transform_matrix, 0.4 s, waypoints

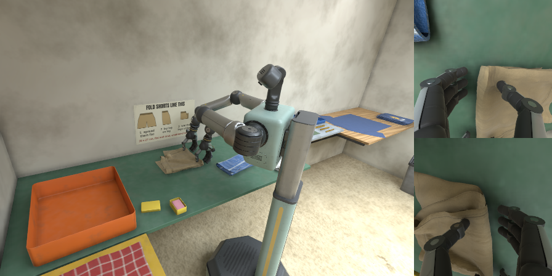R 664 -197 35, 12 22 -97, -43 -87 -25, 52, tips 0 -34 145, 23 35 147, 0 36 146, -23 36 146. L 493 -117 32, 10 21 -97, 44 87 24, 54, tips 0 35 145, 23 -36 146, 0 -36 147, -23 -36 147. Base. Camera -187 1069 830, 44 -80 -42, -86 -51 7
right matrix: 0.897 -0.426 0.118 0.664 -0.442 -0.870 0.220 -0.197 0.008 -0.250 -0.968 0.035; gripper: 0.052; thumb: 0.000 -0.034 0.145; index: 0.023 0.035 0.147; middle: 0.000 0.036 0.146; ring: -0.023 0.036 0.146
left matrix: -0.893 0.438 0.103 0.493 0.450 0.867 0.213 -0.117 0.004 0.237 -0.972 0.032; gripper: 0.054; thumb: 0.000 0.035 0.145; index: 0.023 -0.036 0.146; middle: 0.000 -0.036 0.147; ring: -0.023 -0.036 0.147
base: 0.000 0.000 0.000

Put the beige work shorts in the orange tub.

right matrix: 0.897 -0.426 0.119 0.663 -0.442 -0.870 0.220 -0.197 0.009 -0.250 -0.968 0.025; thumb: 0.000 -0.036 0.145; index: 0.023 0.034 0.147; middle: 0.000 0.034 0.146; ring: -0.023 0.034 0.146
left matrix: -0.893 0.438 0.105 0.493 0.451 0.867 0.212 -0.118 0.002 0.237 -0.972 0.024; gripper: 0.052; thumb: 0.000 0.036 0.145; index: 0.023 -0.034 0.146; middle: 0.000 -0.034 0.147; ring: -0.023 -0.034 0.147
